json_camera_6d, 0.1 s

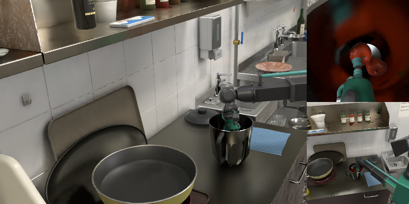R 336 163 1391, 19 98 -1, -96 18 -20, 0. Camera 762, -6 -93 -36
{"arm": {"position": [0.336, 0.163, 1.391], "rotation": [0.198, -0.051, -0.979, -0.962, 0.182, -0.204], "gripper": 0.000}}

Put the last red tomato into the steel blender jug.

{"arm": {"position": [0.337, 0.183, 1.400], "rotation": [0.199, -0.049, -0.979, -0.962, 0.180, -0.205], "gripper": 0.000}}
